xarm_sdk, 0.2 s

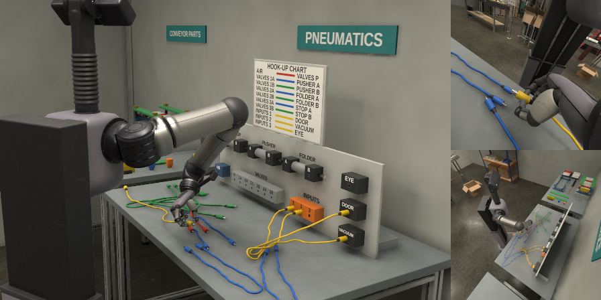R 280 -165 905, -17 -48 -86, -94 34 0, 2, tips 15 28 90, 15 48 92, 5 38 53, -8 36 47. Base. Camera -937 -1004 1488, 84 49 -23, 51 -86 1
arm.set_servo_cartesian([280.2, -164.7, 905.5, -179.8, -30.4, -110.2])
arm.set_gripper_position(24)
arm.move_thumb(14.7, 28.0, 90.0)
arm.move_index(15.5, 48.2, 91.5)
arm.move_middle(5.4, 37.6, 53.0)
arm.move_ring(-8.3, 35.6, 47.3)
base.move(0.0, 0.0, 0.0)

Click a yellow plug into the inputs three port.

arm.set_servo_cartesian([258.5, -217.0, 922.0, -179.6, -33.6, -107.3])
arm.set_gripper_position(0)
arm.move_thumb(17.4, 49.8, 75.3)
arm.move_index(20.4, 26.6, 74.3)
arm.move_middle(5.4, 37.6, 52.9)
arm.move_ring(-8.3, 35.6, 47.2)
base.move(0.1, 0.1, 0.0)
